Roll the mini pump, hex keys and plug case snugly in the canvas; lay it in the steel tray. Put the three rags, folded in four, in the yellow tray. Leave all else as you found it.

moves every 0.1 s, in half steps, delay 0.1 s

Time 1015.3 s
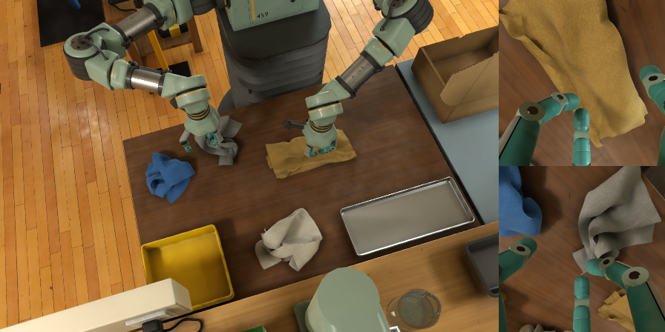C565 R450760391500600500590500543046t500436648i512507647m487507647e385695417 L528775388500600500472500596051t500576647i510494647m490494647e575684430

Rt500494500
Rt500493500
Rt500494500
Rt500493499
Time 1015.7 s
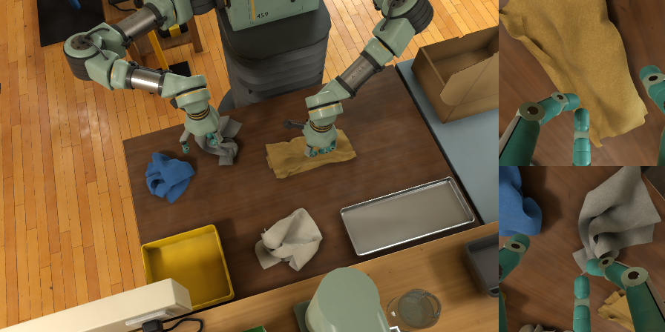C565 R450760391500600500590500543050t500428648i512507647m488507647e385695417 L528775388500600500472500596051t500576647i510494647m490494647e575684430

Rt500492498
Rt500493498
R504498503500498500500
R517500507498486498500 L507496505500500498500
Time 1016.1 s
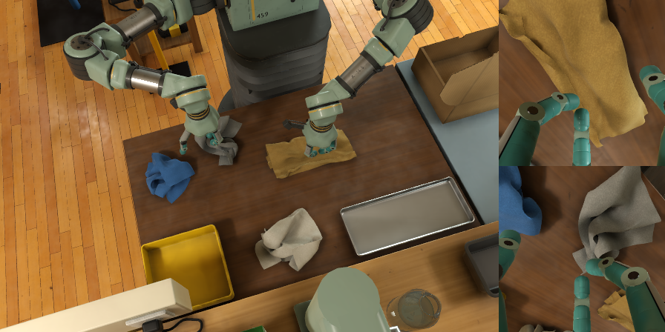C565 R450760391500600500590500543056t500419647i512507647m488507647e385695417 L528775388500600500472500596051t500576647i510494647m490494647e575684430

R533504510498472498500 L513494508501500496500
R547506512497460495500 L516494511501500494500
R555508513497454495500 L518494511501500494500
R557508514497452495500 L520494512501500494500
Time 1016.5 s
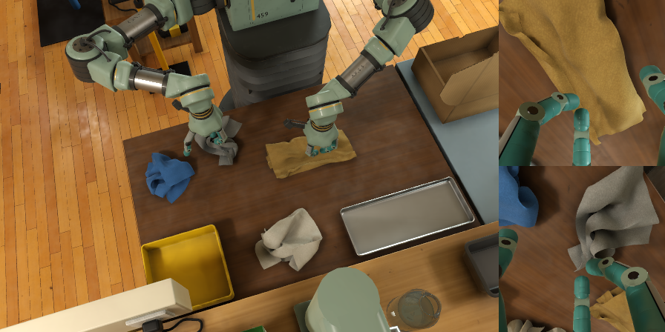C565 R453761392501600500585499553057t500418646i512507647m488507647e387696415 L529775388502600501472500596051t500576647i510494647m490494647e575684430

R556510516499450496500 L520494512501500494500
R557510514499450496500 L520494512501500494500
R557510514499450494500 L518494511503500494500
R557508514497452493500 L518494511503500494500
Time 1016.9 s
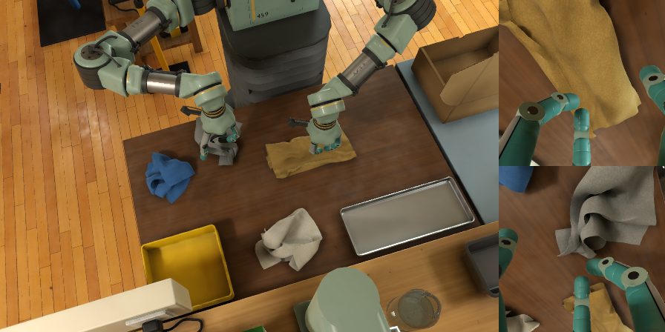C565 R462763393504600500568498573057t500418646i512507647m488507647e392697411 L532774390505600501472500596051t500576647i510494647m490494647e576682431

R555508513497452493500 L518494511503500494500e508508499
R555508513497452493500 L520494512501500494500e512512500
R557510514497450495500 L520494512501500494500e514512500
R557510514497450495500 L520496512501500494500e512512500
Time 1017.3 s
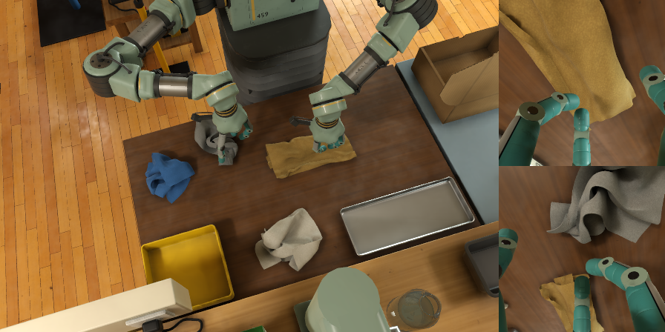C565 R470764395507600500547497588057t500418646i512507647m488507647e397700407 L535774391508600503472500596051t500576647i510494647m490494647e577682431

R557510514497450495500 L520496512501500494500e508504501
R555510513497452493500 L518496511501500494500
R557508514497452493500 L518494511501500494500
R555508513499452494500 L518494511503500494500
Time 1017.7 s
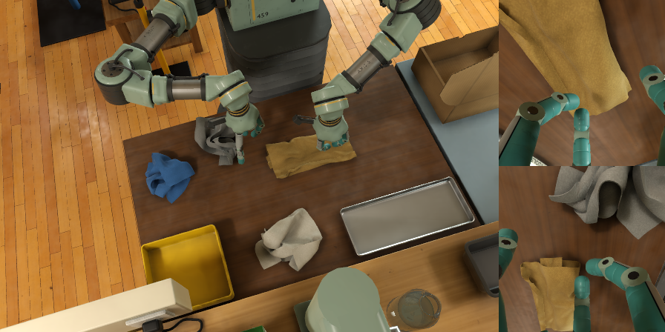C565 R479766396509600501522497598057t500418646i512507647m488507647e404703403 L538773392511599503472500596051t500576647i510494647m490494647e579682432

R557508514497452493500 L520494512503500494500
R557510514497452495500 L520494512503500494500
R557514514497452493500 L519496509501500494500
R560538516497456493500 L511514508
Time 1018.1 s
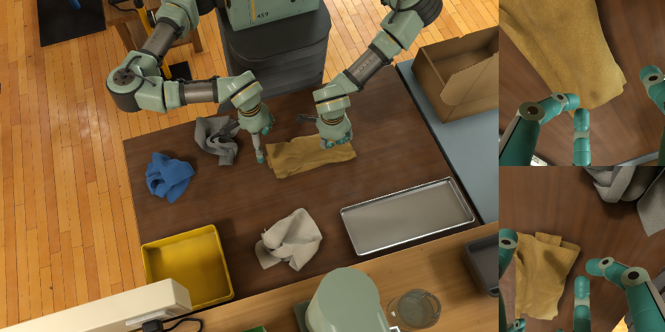C565 R487768398512599503496498600057t500418646i512507647m488507647e410706399 L541773394514599505472499596051t500576647i510494647m490494647e579681433

R560560518498462489500 L503530505
R546558516499474492500 L497532504500500498500
L498522502
hold
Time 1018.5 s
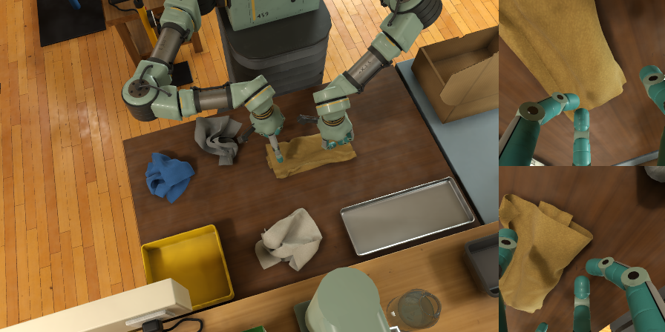C565 R496775400515599505475499597057t500418646i512507647m488507647e417714397 L542776394516599505472500596051t500576647i510494647m490494647e579683432

hold
hold
hold
R501506504500506500500 L500506502498500500500
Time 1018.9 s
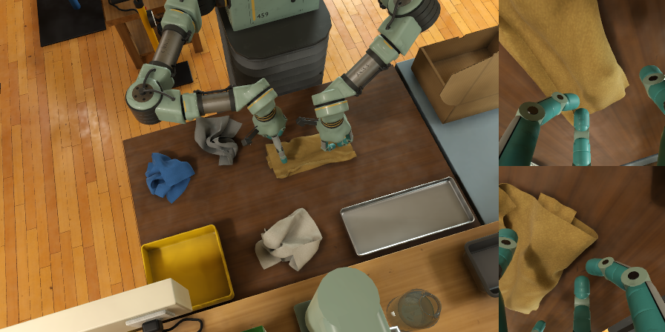C565 R498777401516599505472500596057t500418646i512507647m488507647e418716397 L541778394517598505472500596051t500576647i510494647m490494647e578684431

R501512506500510500500 L498512502496500499500
R500520510500514500500 L497520504494500499500
R500522512500514500500 L497522504
R500520510 L499520506496500499500
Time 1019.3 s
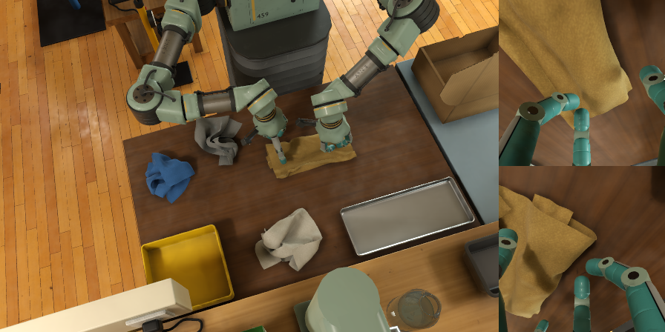C565 R498780401517598504477500597057t500418646i512507647m488507647e418717397 L541780394517598503472502596051t500576647i510494647m490494647e578685431

R501518506500506500500 L499516504
R501514504 L499514504498500500500
R502512502498502500500 L500514502
R500512502 L502514502
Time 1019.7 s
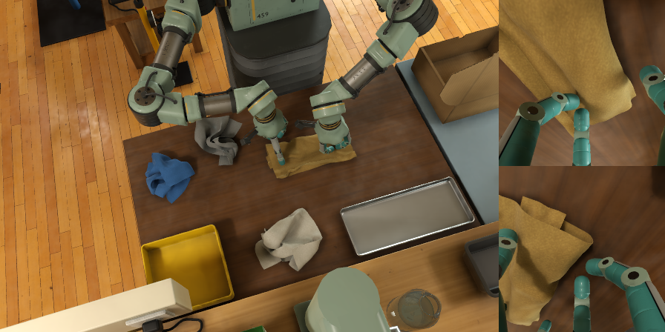C565 R498783402517598504481500598057t500418646i512507647m488507647e418719397 L541783394517598502472503596051t500576647i510494647m490494647e578686430

R500512502 L502512502
R500508500
R502504498
R503500496
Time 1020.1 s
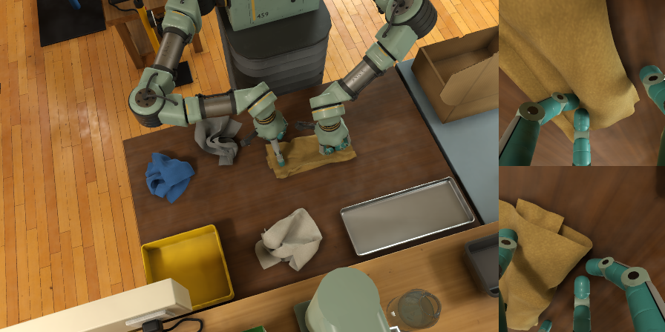C565 R498785402517598503481500598057t500418646i512507647m488507647e418721397 L541785394517598502472503596051t500576647i510494647m490494647e578688430

R503498494
hold
R503496494 L501498504
hold
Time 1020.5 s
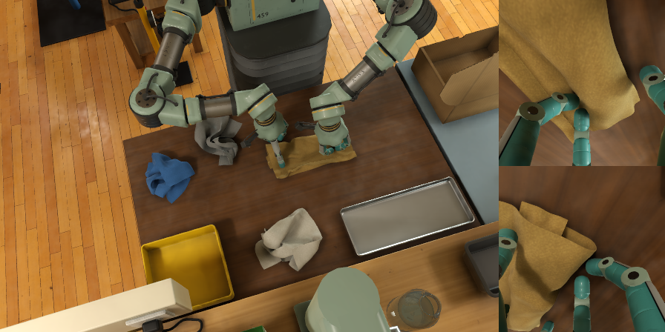C565 R498785401517598503481500598057t500418646i512507647m488507647e418721397 L541785394517598502472503596051t500576647i510494647m490494647e578688430

hold
hold
hold
Rt500508501 L500498502
Rt500511503
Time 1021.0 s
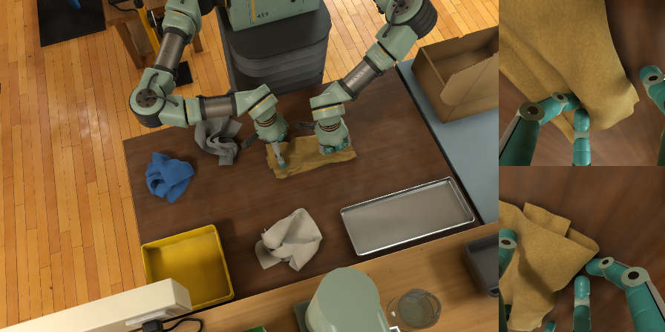C565 R498785400517598503481500598057t500418646i512507647m488507647e418721397 L541785395517598502472503596051t500576647i510494647m490494647e578688430

Rt500511502
Rt500511501
Rt500509500
Rt500510500
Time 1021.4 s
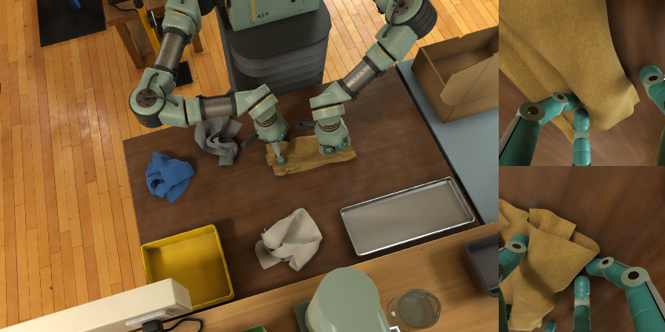C565 R498785400517598503481500598048t500432648i512507647m488507647e418721397 L541785394517598502472503596051t500576647i510494647m490494647e578688430

Rt500510499
Rt500510499
Rt500509499
hold
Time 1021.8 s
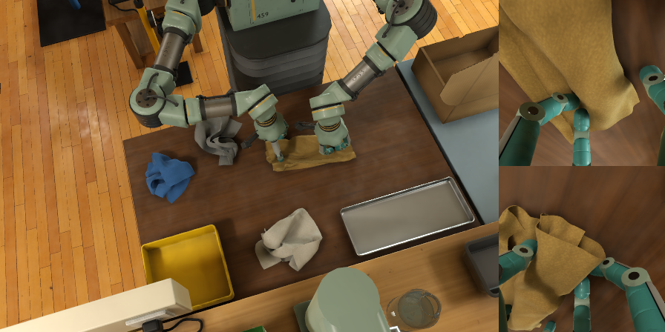C565 R498785400517598503481500598042t500442647i512508647m488507647e418721397 L541785394517598502472503596050t500576647i510494647m490494647e577688430

hold
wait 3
Lt500484502
Lt500475504
Lt500475503
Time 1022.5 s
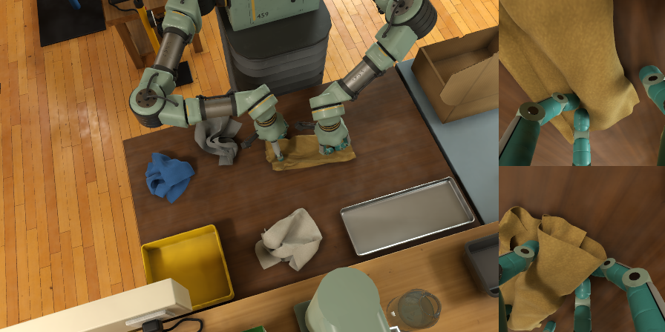C565 R498785400517598503481500598042t500443647i512510647m488508647e418721397 L541785394517598502472503596048t500573647i510494647m490494647e577688430

Lt500475501
Lt500475499
Lt500475497
Lt500476495
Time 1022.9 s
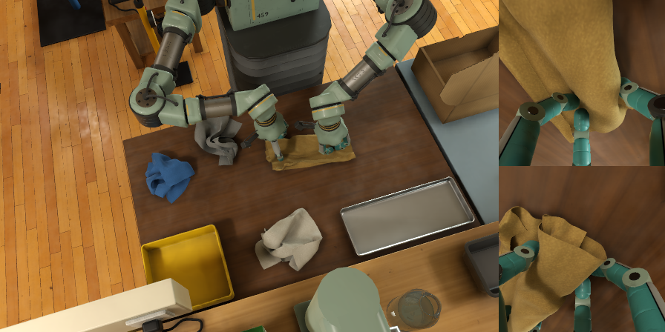C565 R498785400517598503481500598042t500443647i512510647m488508647e418721397 L541784395517598502472503596029t500544650i510494647m490494647e577688430

Lt500476493
Lt500483493
Lt500496498
Lt500502500m500504499
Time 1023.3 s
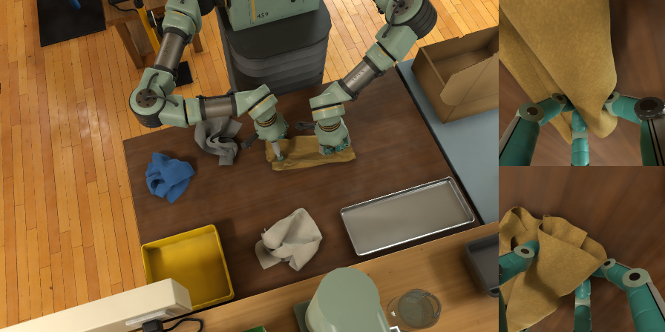C565 R498785400517598503481500598042t500443647i511510647m488508647e418721397 L541785395517598502472503596017t500523646i509492647m490490648e578688430

Lt500503501
hold
hold
hold
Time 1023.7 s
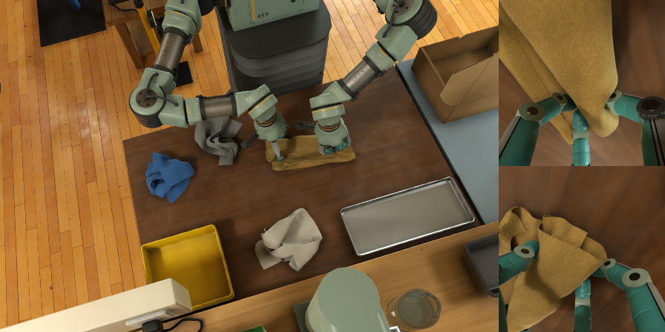C565 R498785400517598503481500598042t500443647i511510647m488508647e418721397 L541785394517598502472503596018t500527647i510493647m490493647e578688430

hold
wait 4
Lt500492500
hold
Lt500493499
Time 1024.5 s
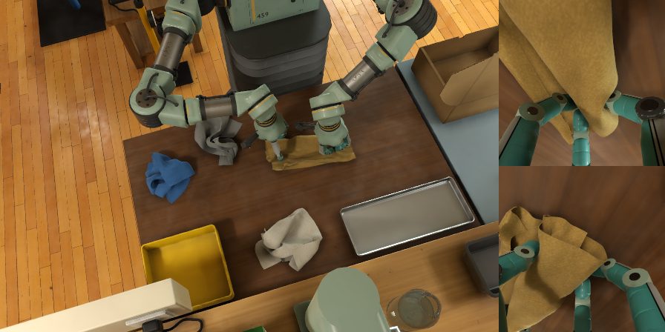C565 R498785400517598503481500598042t500443647i511510647m488508647e418721397 L541785395517598502472503596017t500525648i509493647m490492647e578688430

Lt500489497
Lt500485495
Lt500481492
Lt500480490
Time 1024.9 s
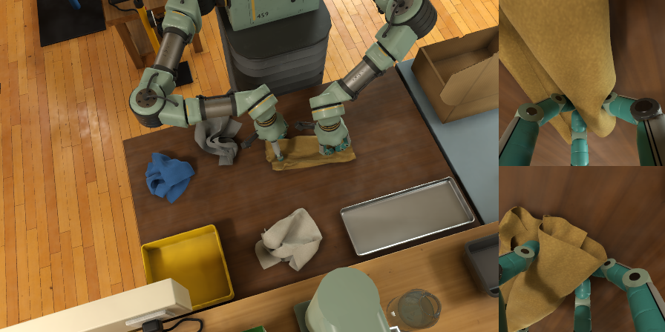C565 R498785400517598503481500598042t500443647i511510647m488508647e418721397 L541785395517598502472503596017t500522648i510491647m490489647e577688430

Lt500491495
Lt500496498
Lt500499500i500508499
hold
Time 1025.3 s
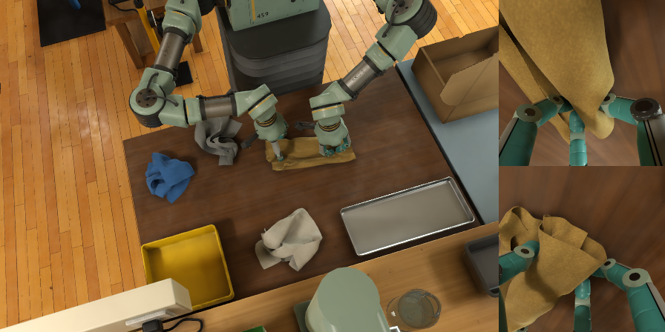C565 R498785400517598503481500598042t500443647i511510647m488508647e418721397 L541785394517598502472503596018t500520647i510489648m490488648e577688430

Lt500498500i500505499
Lt500497499
hold
Lt500494497
Lt500491496
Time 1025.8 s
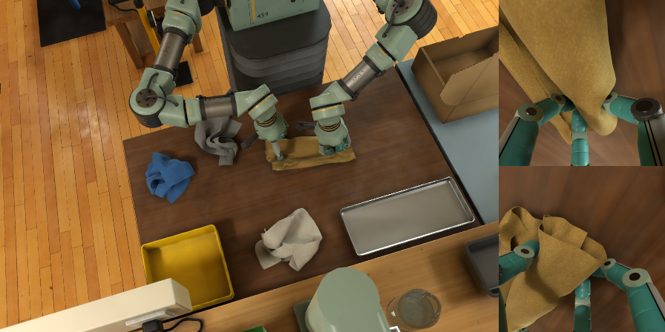C565 R498785400517598503481500598042t500443647i511510647m488508647e418721397 L541785394517598502472503596018t500523648i510491647m489490647e578688430

Lt500492497
Lt500495498
R500494502 L502494502t500496499
R500492502 L502492502
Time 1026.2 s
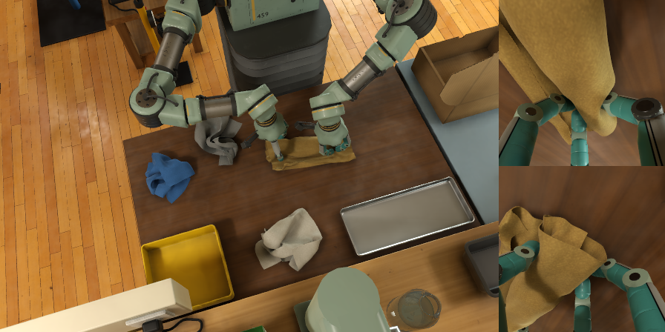C565 R498785400517598503481500598042t500443647i511510647m488508647e418721397 L541785395517598502472503596017t500522647i510491647m490490647e578688430

R500488502 L502488502t500496499
R502486502 L502486502t500496499
R502484502 L500486502
R502484502 L500486502
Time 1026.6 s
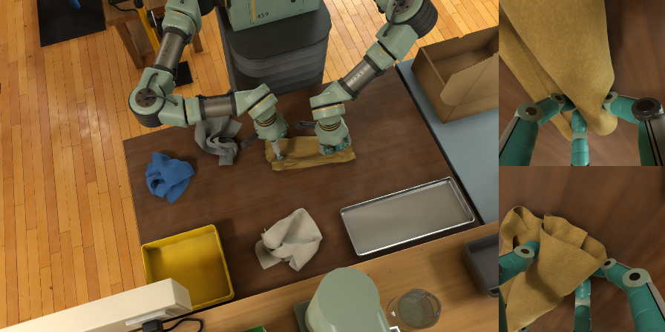C565 R498784400517598503481500598042t500443647i512510647m488508647e418720397 L541784395517598502472503596018t500523648i510491647m490491647e578687430

R502482502 L500484502
R502480502 L502480500
R502478500 L504478501
R504476501 L504476501
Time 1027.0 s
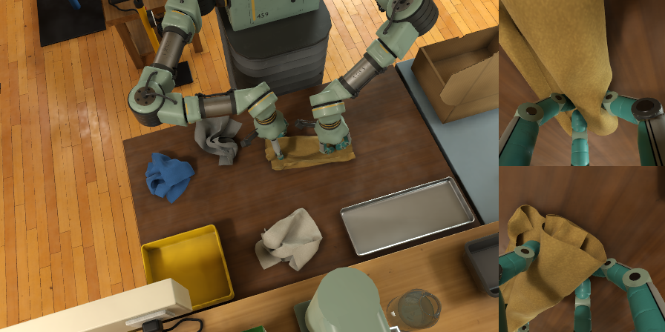C565 R498782400517598503481500598042t500443647i512510647m488508647e418719397 L541782394517598502472503596017t500523648i510492647m490491647e578686431

R504476501 L504476501
R504476501 L502476500
R502476500 L502476500
R502478500 L502478500
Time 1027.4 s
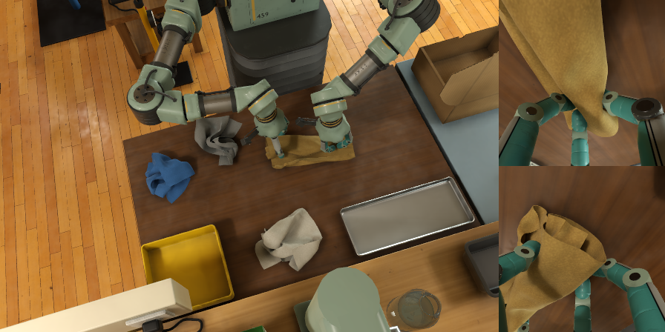C565 R499779400517598503481500598042t500443647i512510647m488508647e419716396 L541779394517598502472503596017t500524648i510492647m490491647e578684431

R502482500 L502484500
hold
hold
hold
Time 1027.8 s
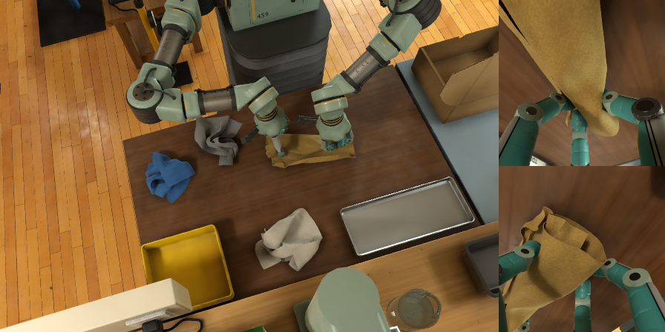C565 R499776400517598503481500598042t500443647i512510647m488508647e419715396 L542776394517598502472503596017t500524648i510492647m490491647e578682432

hold
hold
hold
hold
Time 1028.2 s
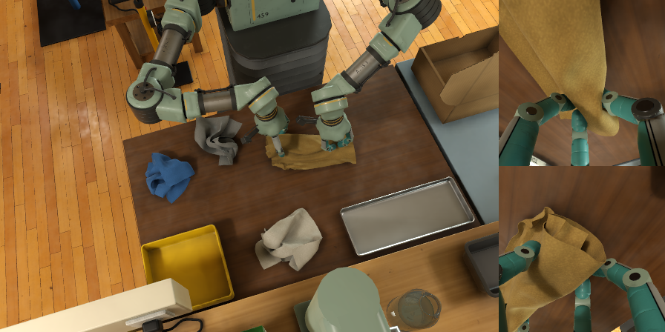C565 R499776400517598503481500598042t500443647i512510647m488508647e419714396 L542776394517598502472503596017t500524648i510492647m490491647e578682432

hold
hold
hold
hold
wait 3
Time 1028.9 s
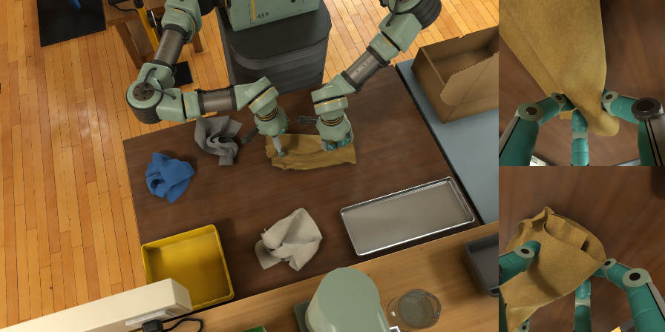C565 R499776400517598503481500598042t500443647i512510647m488508647e419714396 L542776394517598502472503596017t500524648i510492647m490491647e578682432

hold
hold
hold
hold
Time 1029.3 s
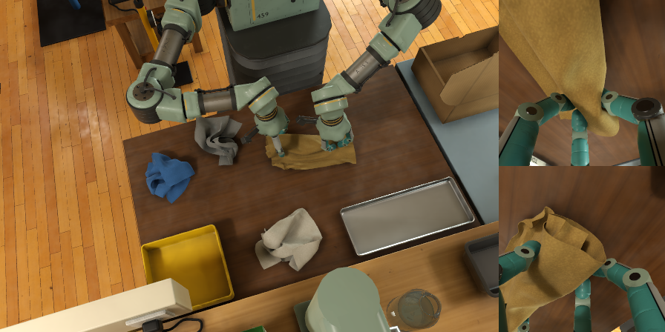C565 R499776400517598503481500598042t500443647i512510647m488508647e419715396 L542776394517598502472503596017t500524648i510492647m490491647e578682432

hold
hold
hold
hold
hold
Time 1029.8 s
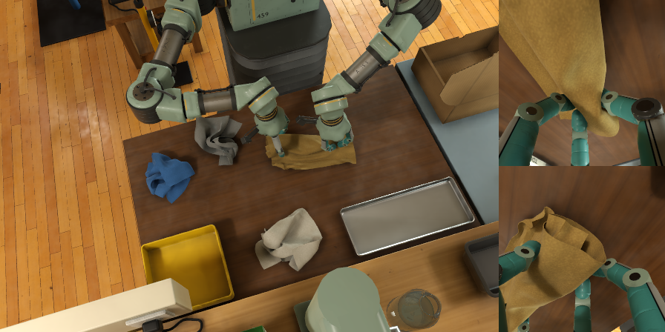C565 R499776400517598503481500598042t500443647i512510647m488508647e419715396 L542776394517598502472503596017t500524648i510492647m490491647e578682432

hold
hold
hold
hold
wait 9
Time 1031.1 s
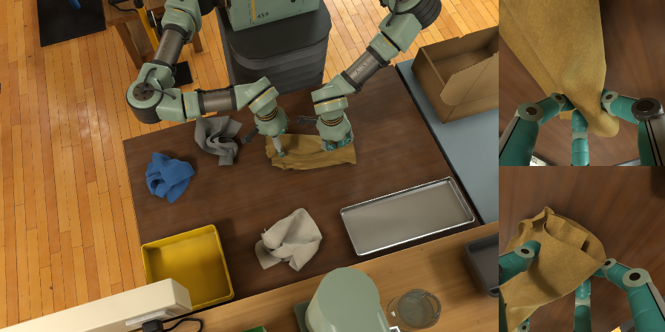C565 R499776400517598503481500598042t500443647i512510647m488508647e419715396 L542776394517598502472503596017t500524648i510492647m490491647e578682432

hold
hold
hold
hold
hold
